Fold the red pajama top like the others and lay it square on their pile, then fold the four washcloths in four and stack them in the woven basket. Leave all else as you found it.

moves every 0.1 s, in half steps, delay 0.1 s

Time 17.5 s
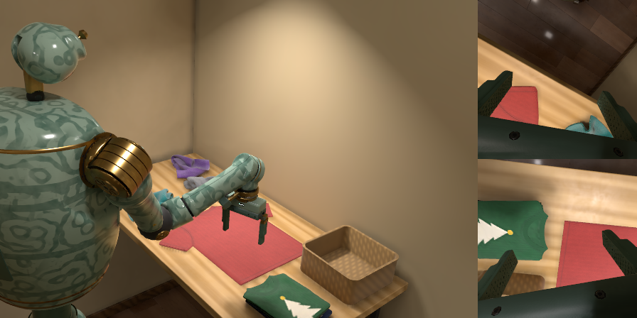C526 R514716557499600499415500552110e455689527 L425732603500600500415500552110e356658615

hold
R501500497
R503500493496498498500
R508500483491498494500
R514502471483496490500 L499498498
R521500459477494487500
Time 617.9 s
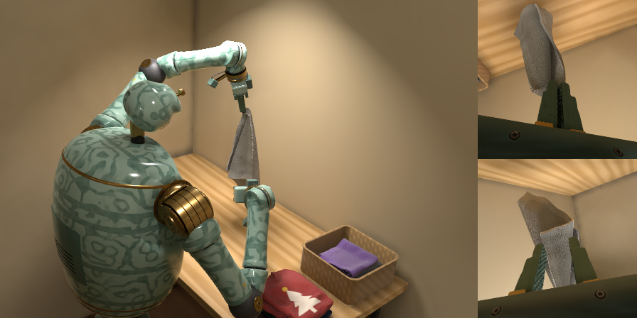C526 R518707613487535593401500486030e517737508 L511652654521593529483474595003e434625657

hold
hold
hold
hold
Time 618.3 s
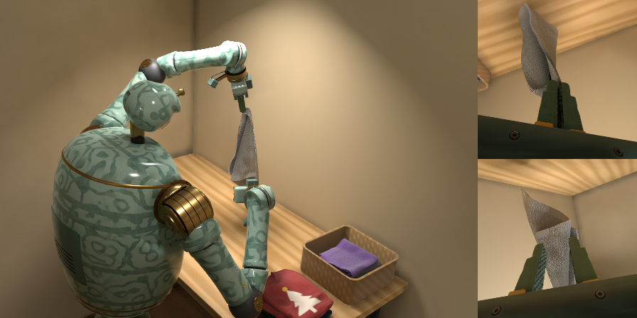C526 R518707613487535593401500486030e517737508 L511652654521593529484474595003e434626657

hold
hold
hold
hold
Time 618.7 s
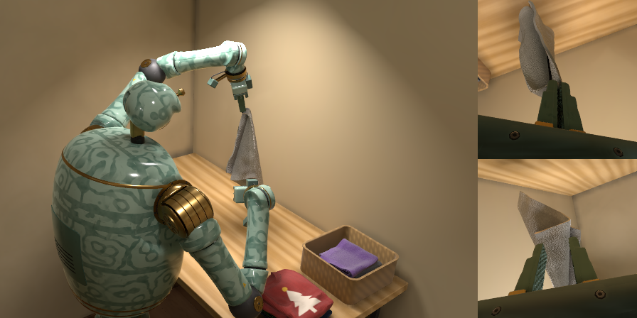C526 R518707613487535593401500486030e517737508 L511652654521593529484474595003e434626657

hold
hold
hold
hold
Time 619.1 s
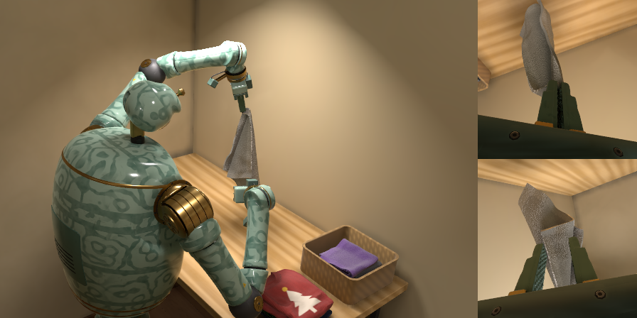C526 R518707613487535593401500486030e517737508 L511652654521593529484474595003e434626657

hold
hold
hold
hold
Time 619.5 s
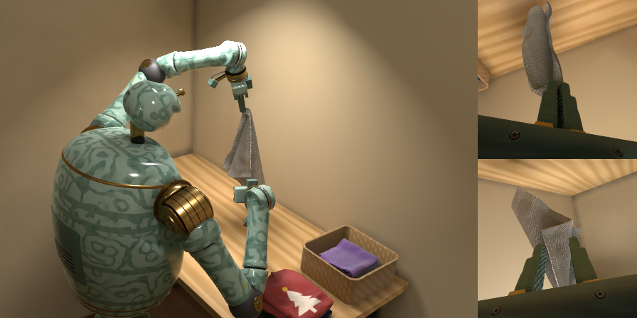C526 R518707613487535593401500486030e517737508 L511652654521593529484474595003e434626657

hold
hold
hold
hold
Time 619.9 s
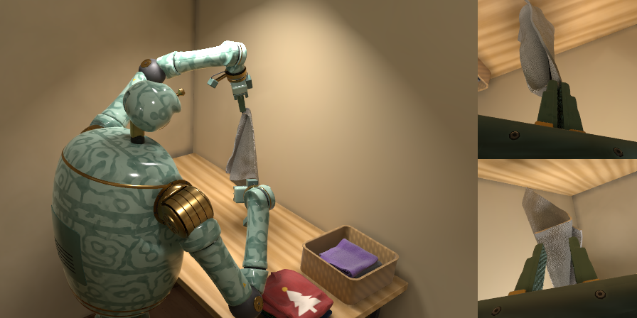C526 R518707613487535593401500486030e517737508 L511652654521593529484474595003e434626657

hold
hold
hold
hold
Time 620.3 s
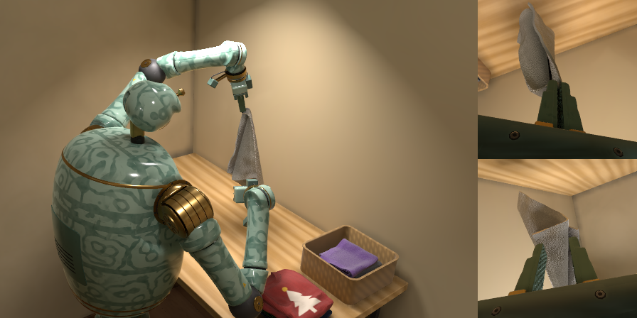C526 R518707613487535593401500486030e517737508 L511652654521593529484474595003e434626657

hold
hold
hold
hold
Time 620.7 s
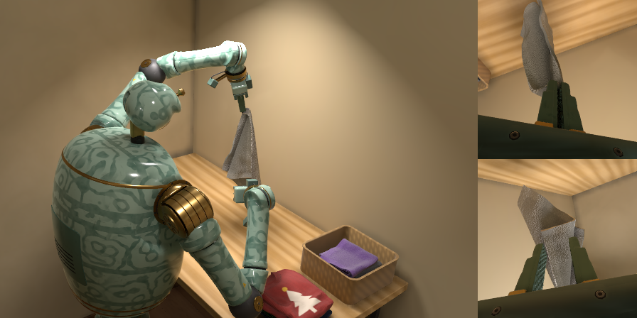C526 R518707613487535593401500486030e517737508 L511652654521593529484474595003e434626657

hold
hold
hold
hold
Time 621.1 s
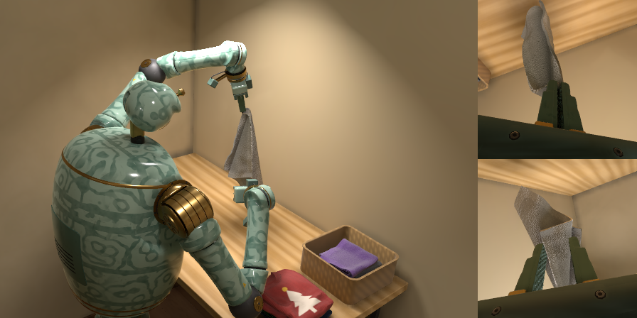C526 R518707613487535593401500486030e517737508 L511652654521593529484474595003e434626657

hold
hold
hold
hold
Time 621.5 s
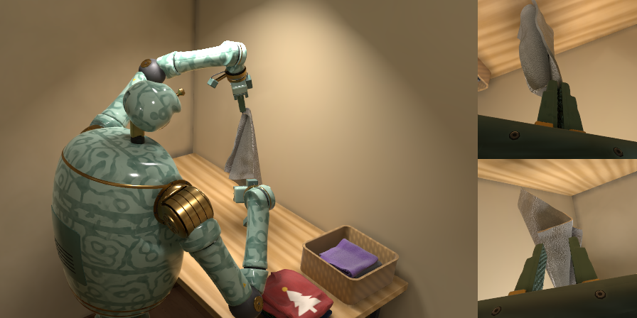C526 R518707613487535593401500486030e517737508 L511652654521593529484474595003e434626657

hold
hold
hold
hold
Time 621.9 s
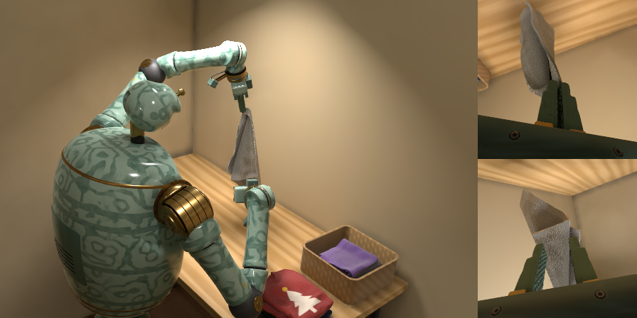C526 R518707613487535593401500486030e517737508 L511652654521593529484474595003e434626657

hold
hold
hold
hold
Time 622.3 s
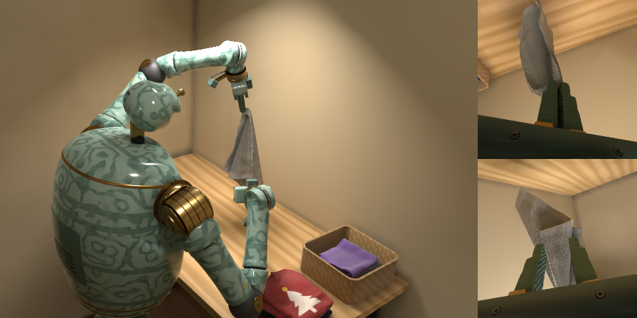C526 R518707613487535593401500486030e517737508 L511652654521593529484474595003e434626657

hold
hold
hold
hold
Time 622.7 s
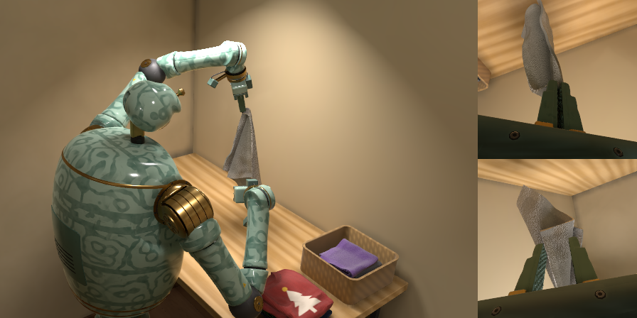C526 R518707613487535593401500486030e517737508 L511652654521593529484474595003e434626657

hold
hold
hold
hold
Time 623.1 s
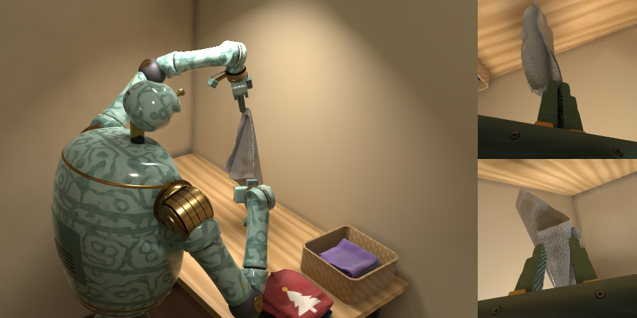C526 R518707613487535593401500486030e517737508 L511652654521593529484474595003e434626657

hold
hold
hold
hold
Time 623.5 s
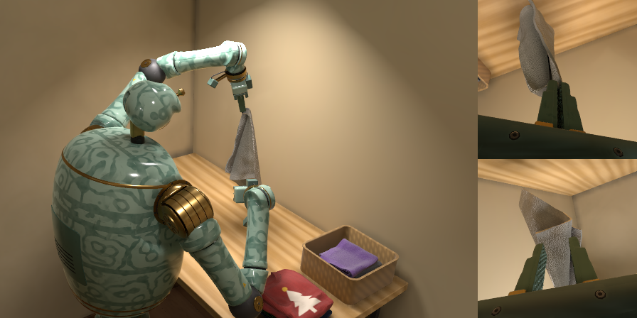C526 R518707613487535593401500486030e517737508 L511652654521593529484474595003e434626657

hold
hold
hold
hold
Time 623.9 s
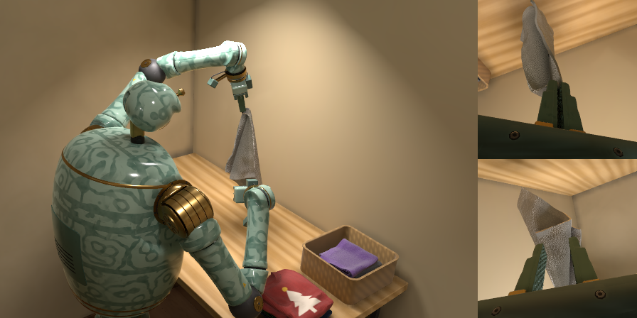C526 R518707613487535593401500486030e517737508 L511652654521593529484474595003e434626657

hold
hold
hold
hold
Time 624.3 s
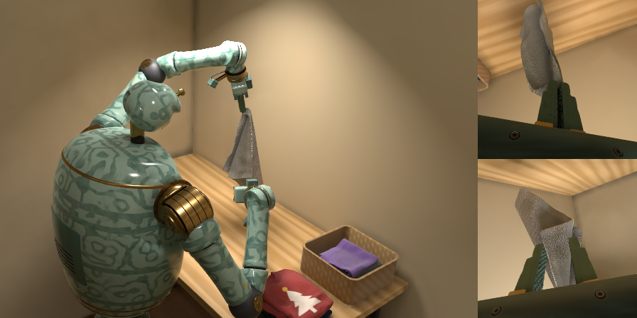C526 R518707613487535593401500486030e517737508 L511652654521593529484474595003e434626657

hold
hold
hold
hold
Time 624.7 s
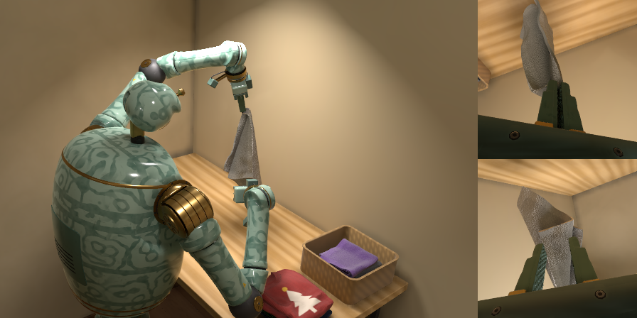C526 R518707613487535593401500486030e517737508 L511652654521593529484474595003e434626657

hold
hold
hold
hold
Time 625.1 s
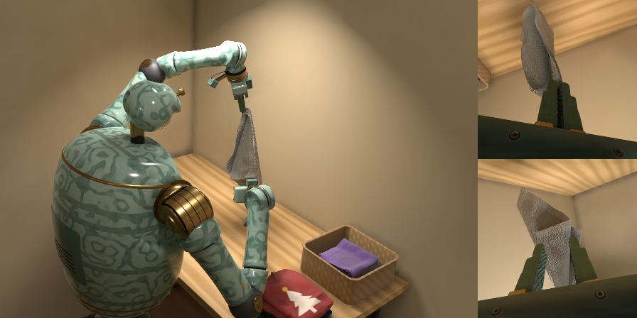C526 R518707613487535593401500486030e517737508 L511652654521593529484474595003e434626657

hold
hold
hold
hold
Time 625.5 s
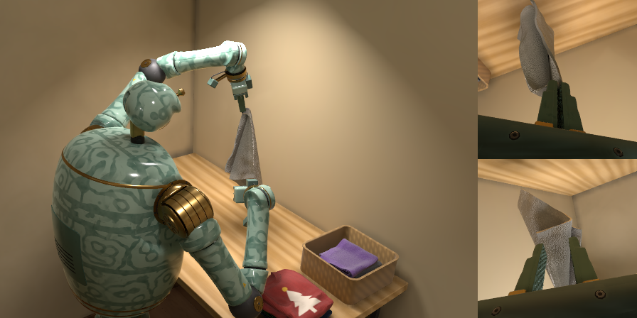C526 R518707613487535593401500486030e517737508 L511652654521593529484474595003e434626657

hold
hold
hold
hold
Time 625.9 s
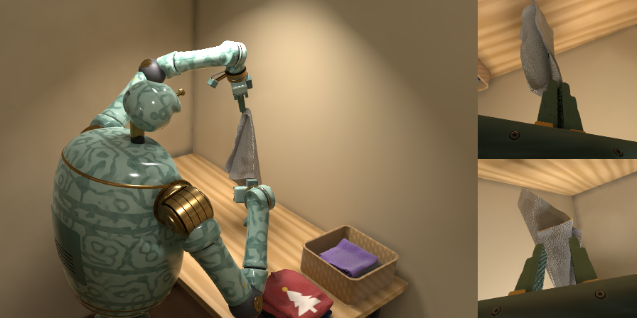C526 R518707613487535593401500486030e517737508 L511652654521593529484474595003e434626657

hold
hold
hold
hold
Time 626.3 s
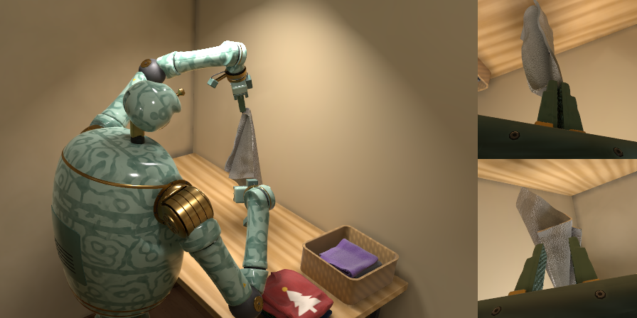C526 R518707613487535593401500486030e517737508 L511652654521593529484474595003e434626657

hold
hold
hold
hold
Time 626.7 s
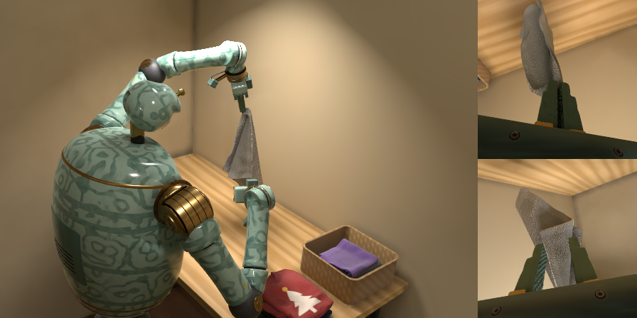C526 R518707613487535593401500486030e517737508 L511652654521593529484474595003e434626657

hold
hold
hold
hold
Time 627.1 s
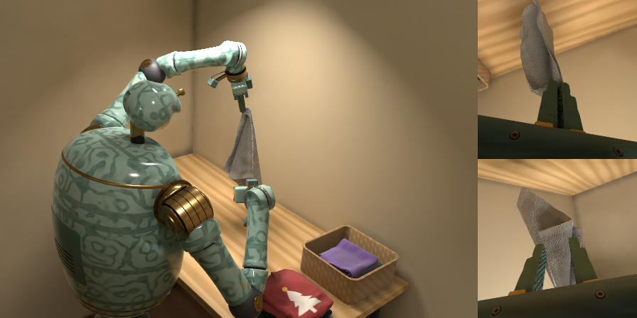C526 R518707613487535593401500486030e517737508 L511652654521593529484474595003e434626657

hold
hold
hold
hold
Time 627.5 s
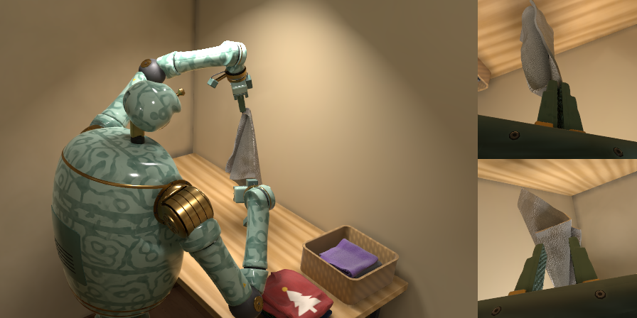C526 R518707613487535593401500486030e517737508 L511652654521593529484474595003e434626657

hold
hold
hold
hold
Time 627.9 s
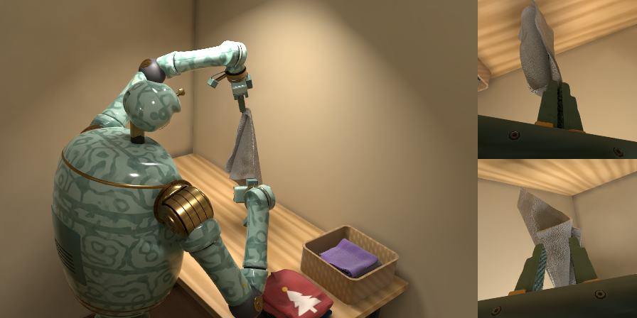C526 R518707613487535593401500486030e517737508 L511652654521593529484474595003e434626657

hold
hold
hold
hold
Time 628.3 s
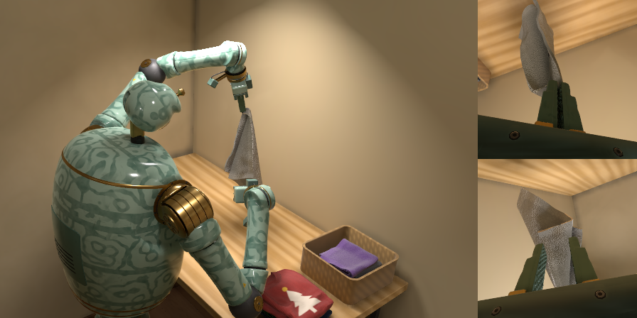C526 R518707613487535593401500486030e517737508 L511652654521593529484474595003e434626657

hold
hold
hold
L500498500502504499500
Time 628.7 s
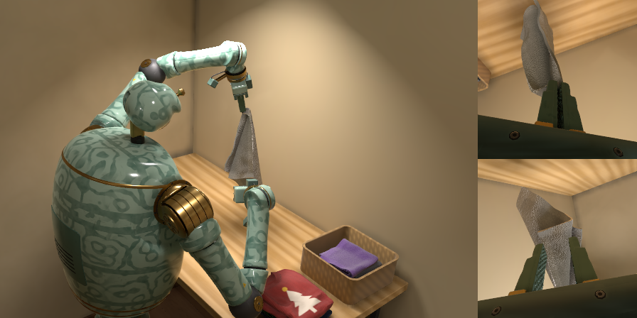C526 R518707613487535593401500486030e517737508 L511652654521593529484474595003e434626657

R499500498 L500498500502508499500
R499500498502498499500 L500500500500512500500
R499498498502496499500 L500500500500516500500
L500498500500518500500
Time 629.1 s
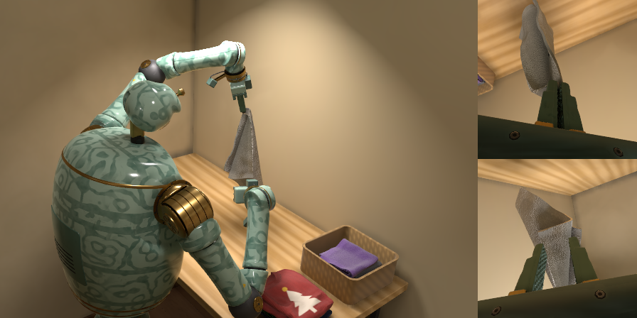C526 R518707613486534593401500485030e517737508 L512653655523593528491473596003e434627658

R500498500501496502500 L500498500500520500500
R500498500501494502500 L502500499500522500500
R500498500502494499500 L502498499500526500500
R500498500502496499500 L500498500500528500500
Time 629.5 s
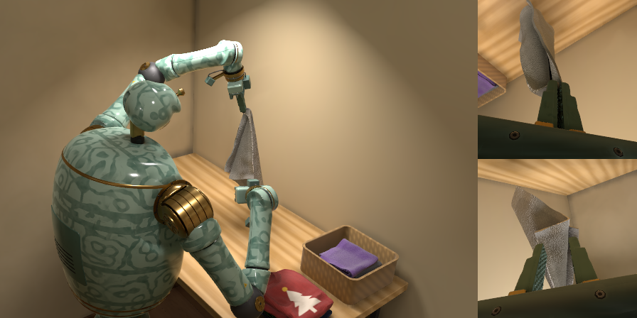C526 R518707613482533593402500481030e518737508 L512652654527593524507473596003e433629660

R499498498501496502500 L500500500500528500500e505524514
R497498499500494500500 L500500500500530500500
R499498498502492499500 L500500500500530500500
R500498500503494501500 L499498498500528500500
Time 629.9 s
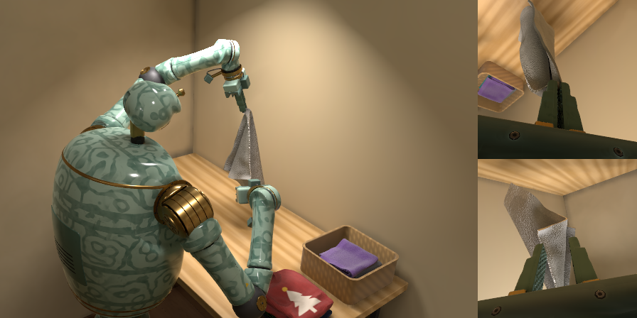C526 R518707613479533592403500477030e519736507 L512653655532593517528473592003e433634663

R498498501501494502500 L499498498500528500500
R497498499500492500500 L499498498500530500500
R499500498500492500500 L499500498500530500500
R498500501503492501500 L499500498500528500500
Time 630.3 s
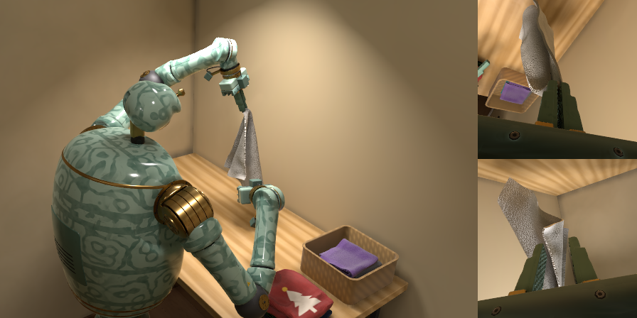C526 R518706613473532591404500472030e521735507 L512652655535593510548473583003e433638666

R498498501503494501500 L498500497498528501500
R497498499500494500500 L498498497500528500500
R499498498500492500500 L497498499500530500500
R500498500500492500500 L497500499501530502500
